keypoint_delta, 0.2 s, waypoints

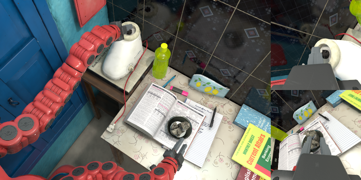R 213 1070 258, 50 52 69, 44 53 -72, 21. L -19 936 782, 47 56 68, 17 70 -69, 0. Camera 1250, 1 90 43, 100 -1 0

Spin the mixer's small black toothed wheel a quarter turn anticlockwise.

R500500500 L491476467506520480495478522
